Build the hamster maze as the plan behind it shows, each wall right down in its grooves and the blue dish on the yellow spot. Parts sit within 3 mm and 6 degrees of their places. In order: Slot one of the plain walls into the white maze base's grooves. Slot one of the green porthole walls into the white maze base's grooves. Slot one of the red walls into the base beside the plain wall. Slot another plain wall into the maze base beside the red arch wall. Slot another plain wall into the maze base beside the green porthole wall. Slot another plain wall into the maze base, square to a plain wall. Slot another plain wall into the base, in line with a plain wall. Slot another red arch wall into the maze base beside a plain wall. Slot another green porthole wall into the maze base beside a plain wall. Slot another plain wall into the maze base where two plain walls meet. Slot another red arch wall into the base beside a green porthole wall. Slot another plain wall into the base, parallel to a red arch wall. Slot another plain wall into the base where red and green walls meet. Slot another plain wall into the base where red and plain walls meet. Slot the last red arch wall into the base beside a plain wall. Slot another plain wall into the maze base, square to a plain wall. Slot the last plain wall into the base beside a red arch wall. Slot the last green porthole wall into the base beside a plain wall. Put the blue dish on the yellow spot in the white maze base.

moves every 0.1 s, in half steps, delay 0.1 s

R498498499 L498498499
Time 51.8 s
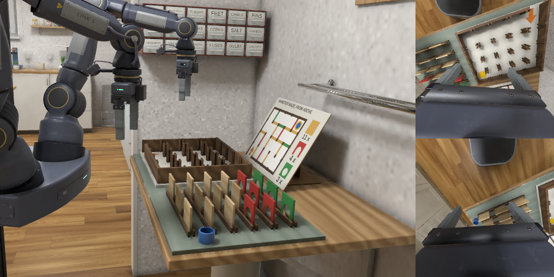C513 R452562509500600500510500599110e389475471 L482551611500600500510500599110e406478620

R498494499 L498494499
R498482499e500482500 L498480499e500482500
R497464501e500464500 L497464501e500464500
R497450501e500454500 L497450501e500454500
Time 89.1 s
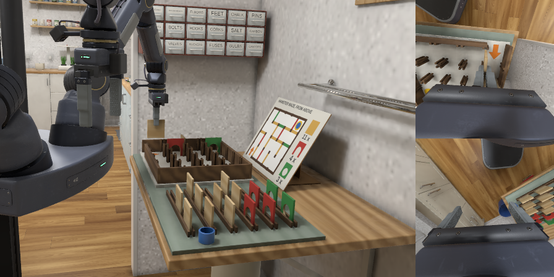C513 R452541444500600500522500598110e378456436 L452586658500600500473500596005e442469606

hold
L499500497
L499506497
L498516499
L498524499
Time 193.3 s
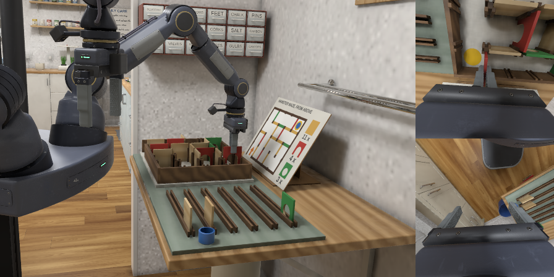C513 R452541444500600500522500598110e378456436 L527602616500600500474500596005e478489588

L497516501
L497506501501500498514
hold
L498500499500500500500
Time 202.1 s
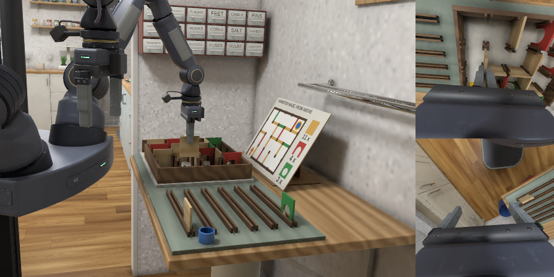C513 R452541443500600500522500598110e378456436 L488591605500600499474501596005e454465587

L498544499
L498550499
L497546501
L497536501
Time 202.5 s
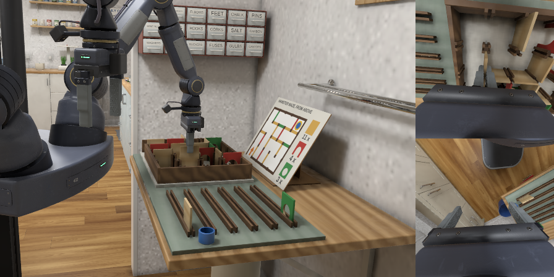C513 R452541443500600500522500598110e378456436 L488601605500600499474500596005e461471589

L498522499
L498512499500498500514
hold
hold
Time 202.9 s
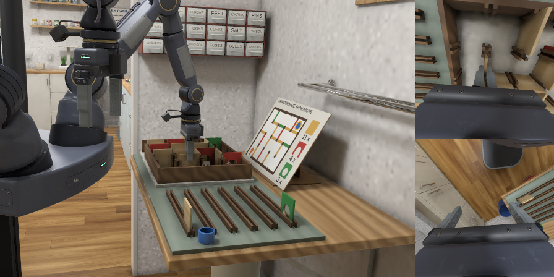C513 R452541443500600500522500598110e378456436 L488605605500600499473501596005e463474590

hold
hold
hold
L498492499501502498508
L498478499
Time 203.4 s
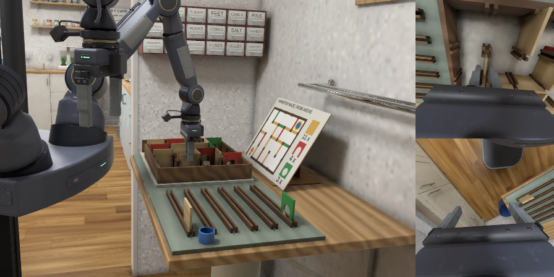C513 R452541443500600500522500598110e378456436 L488605605500600499473500596025e463473590

L498462496500504500500
L499450490500508500500
L499454469500518500500
L501468440500526500500
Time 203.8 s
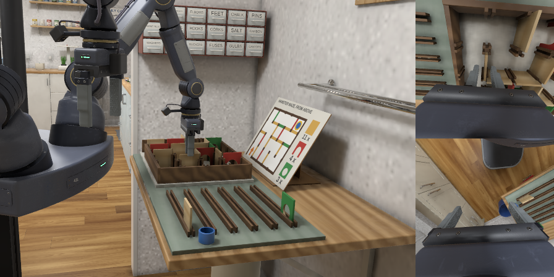C513 R452541444500600500522500598110e378456436 L488597603500600500478500598027e457467587

L501484419500532500500
L502492410500536500500
L502496406500538500500
L502500406500538500500
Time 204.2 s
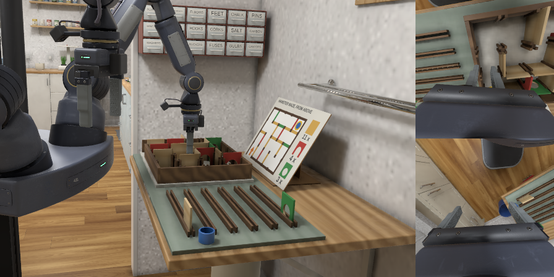C513 R452541443500600500522500598110e378456436 L489594587500600500502500600027e456464579

L501500403500538500500
L502498406500538500500
L502498406500538500500
L502498406500538500500
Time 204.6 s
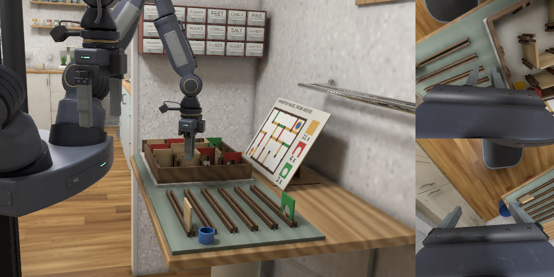C513 R452541443500600500522500598110e378456436 L489594567500600500529500596027e457464568

L503500409498540499500
L503500409498540499500
L502498406500540500500
L502498406500540500500
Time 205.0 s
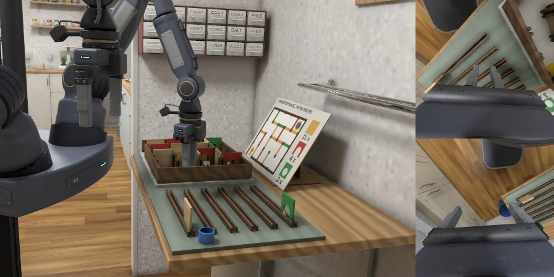C513 R452541443500600500522500598110e378456436 L490594544500600500559499581027e459465558

L501498408499538502500
L502498406497540501500
L503500409498538499500
L503500409500536500500
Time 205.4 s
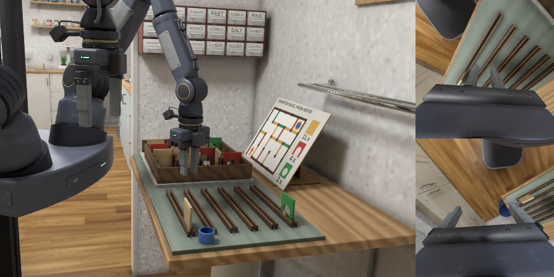C513 R452541443500600500522500598110e378456436 L490594527500600500577500564027e460467549

L504502407500536500500
L503506409498536499500
L501518419498536499500
L501534436500534500500
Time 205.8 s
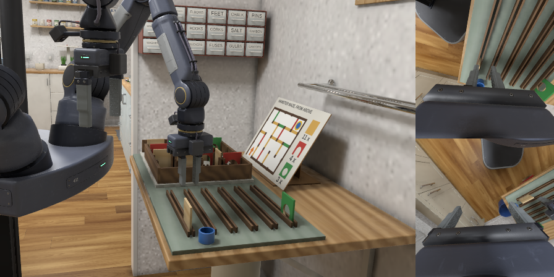C513 R452541443500600500522500598110e378456436 L491596506500600500592500539027e463472539

L500548456500528500500
L500552481
L499548497
L499530502498500499500
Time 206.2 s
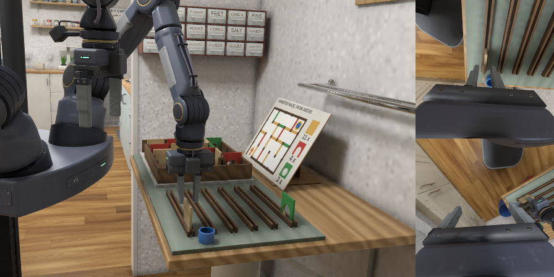C513 R452541443500600500522500598110e378456436 L491605500500600501596500527027e468480532

L499514502
hold
L498500503
hold
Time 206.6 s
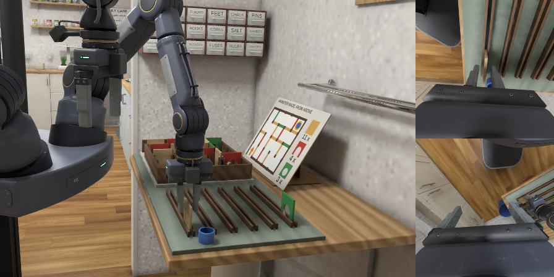C513 R452541443500600500522500598110e378456436 L491608500500600500596500527027e469481531

hold
L499498502500500500473
hold
hold
hold
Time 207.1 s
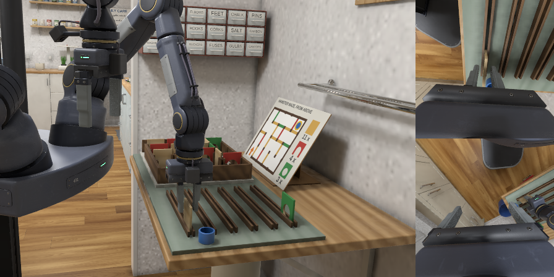C513 R452541443500600500522500598110e378456436 L491608500500600500596500527013e469481531

hold
hold
L497492501
L499478502
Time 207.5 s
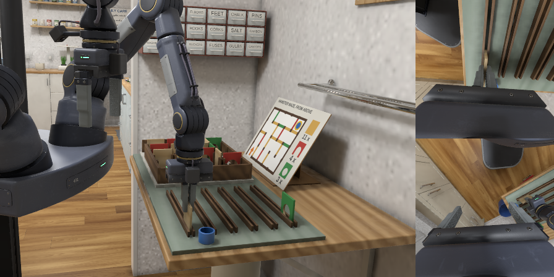C513 R452541443500600500522500598110e378456436 L491608500500600500596500527005e468481531

L500452504
L500422507
L503408523
L509410545
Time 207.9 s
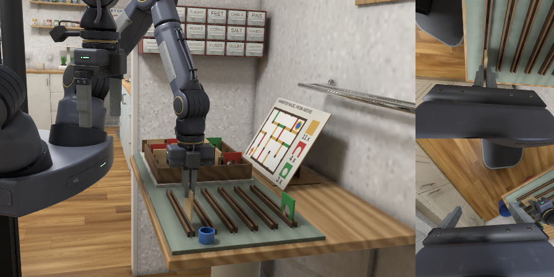C513 R452541443500600500522500598110e378456436 L492594502500600500596500527005e463472539

L517424570
L523448590
L525474603
L525490608
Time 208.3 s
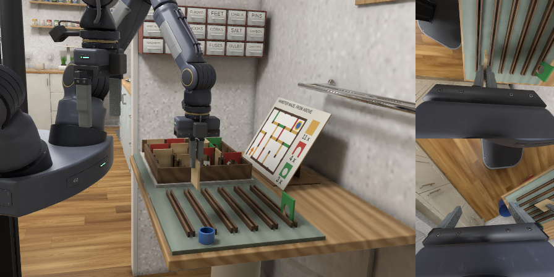C513 R452541443500600500522500598110e378456436 L497582522500600500596500527005e459465555

L525496608
L526498606
L528500610
L527500609
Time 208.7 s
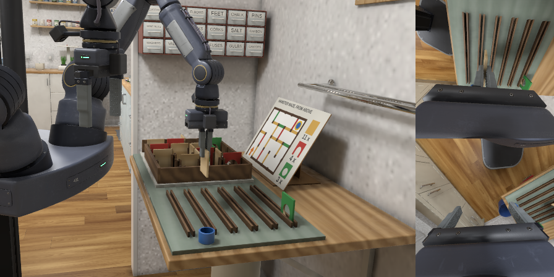C513 R452541443500600500522500598110e378456436 L503582544500600500596500526005e458465569

L528500610
L528498607
L527498609
L527498609
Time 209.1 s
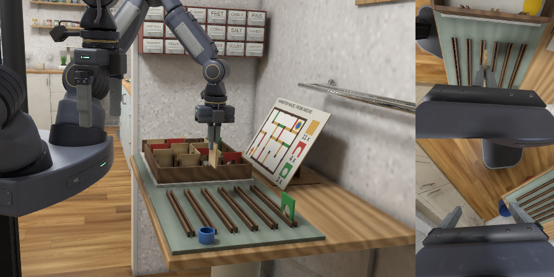C513 R452541443500600500522500598110e378456436 L509582564500600500596500527005e458466579

L527500609
L526500606
L526500606
L525500608
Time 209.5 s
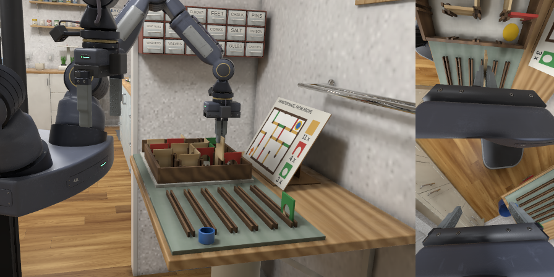C513 R452541443500600500522500598110e378456436 L516582589500600500596500527005e459469588

L524502598
L518506576
L511510548
L504512521
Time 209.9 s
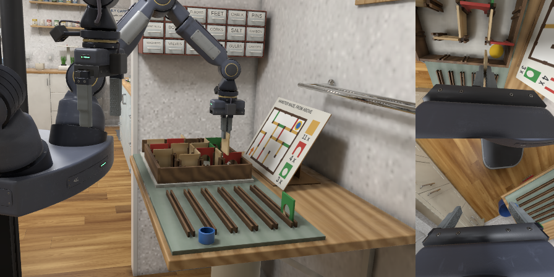C513 R452541444500600500522500598110e378456436 L519584603500600500596500527005e461474594

L500512504
L498508499
hold
hold
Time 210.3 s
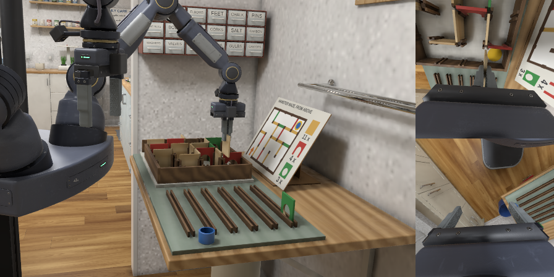C513 R452541443500600500522500598110e378456436 L520586604500600500596500527005e462475594

hold
L498502499
L497508501
L497516501
L497522501
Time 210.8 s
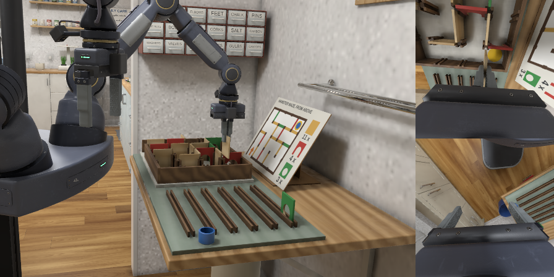C513 R452541443500600500522500598110e378456436 L519588604500600500596500527005e463476595

L498528499
L498534499
L498540499
L498546499
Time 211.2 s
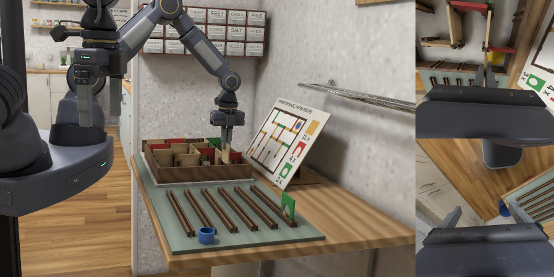C513 R452541443500600500522500598110e378456436 L520595604500600500596500527005e467479595

L497548501
L498540499
L498530499
L497516501
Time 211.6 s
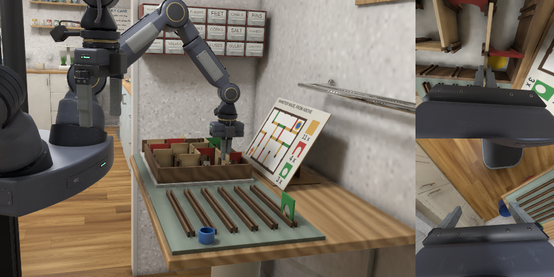C513 R452541444500600500522500598110e378456436 L519604604500600500596500527005e471485596

L498506499500500500514
L498500499
hold
hold
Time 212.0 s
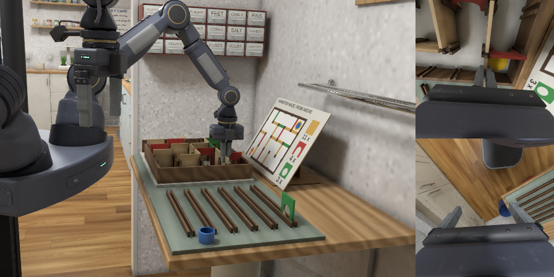C513 R452541443500600500522500598110e378456436 L519605604500600500596500527006e471485596

hold
hold
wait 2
L498492499500500500508
L498474499
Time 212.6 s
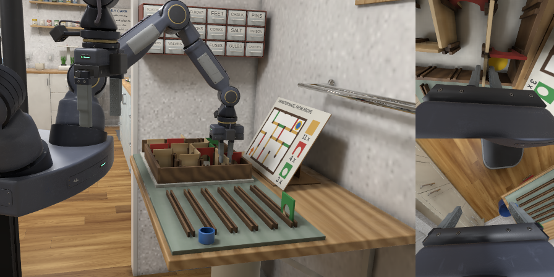C513 R452541443500600500522500598110e378456436 L519604604500600500596501527019e471485596

L500458496
L504448486
L514456464
L531470432
